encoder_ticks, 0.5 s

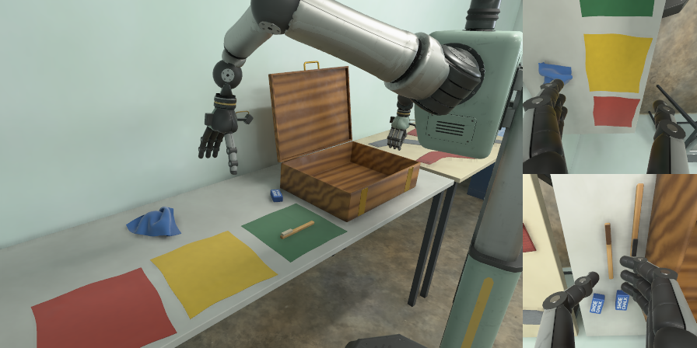R joints 90 85 -119 70 -63 10 -2, 356 -701 131, 0 1 -100, 20 98 1, 31, tips 0 -25 145, 23 23 146, 0 24 147, -23 24 147. L joints 122 40 -132 94 -73 16 118, 569 341 320, 3 14 -99, -94 33 2, 126, tips 0 76 145, 23 -74 147, 0 -74 147, -23 -74 147. Torso joints 844. Base. Camera -56 1012 684, 53 -74 -41, -81 -59 2
3074,3020,696,2841,1333,2161,2024,31,0,-25,145,23,23,146,0,24,147,-23,24,147,3432,2502,550,3119,1214,2227,3396,126,0,76,145,23,-74,147,0,-74,147,-23,-74,147,844,0,0,2048

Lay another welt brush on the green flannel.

2968,2950,651,2770,1474,2231,2081,31,0,-25,145,23,23,146,0,24,146,-23,24,147,3433,2504,550,3122,1213,2227,3396,126,0,76,145,23,-74,147,0,-74,147,-23,-74,147,844,0,0,2048
